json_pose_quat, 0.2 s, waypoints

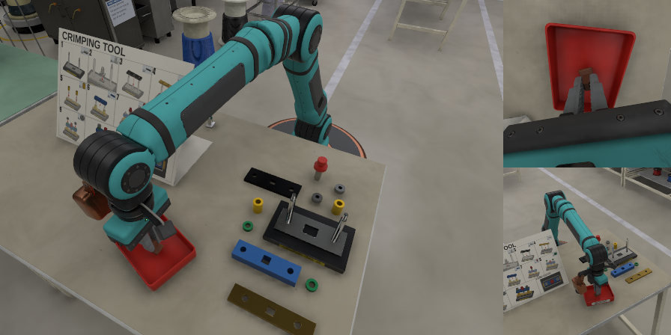R 930 -82 40, 0 0 -100, 100 5 0, 11. Base. Camera 1091 219 564, -61 -31 -73, -48 88 3
{"arm": {"position": [0.930, -0.082, 0.040], "rotation": [0.002, -0.690, -0.724, 0.000], "gripper": 0.011}, "base": [0.000, 0.000, 0.000]}

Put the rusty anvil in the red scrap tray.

{"arm": {"position": [0.930, -0.081, 0.031], "rotation": [0.001, -0.690, -0.724, 0.000], "gripper": 0.000}}
